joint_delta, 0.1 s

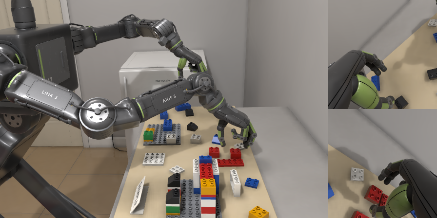R joints 64 1 -49 53 26 -69 32, 687 -12 860, 0 2 -100, 99 13 1, 52, tips 15 13 124, 24 80 125, 6 80 125, -10 40 66, -22 39 59. L joints 96 63 -91 115 63 -70 57, 520 266 971, 1 0 -100, -100 -1 -1, 52, tips 15 -13 124, 24 -80 125, 6 -80 126, -10 -40 66, -21 -39 59. Torso joints 379. Base. Camera 680 -878 1312, -22 91 -36, 98 22 -5

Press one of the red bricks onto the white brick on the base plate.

R497499499494499507498499t500503500i500497500m500497500r500500500l500500500 L500500500500500500500499t500500500i500499500m500500500r500500500l500500499 B500500500
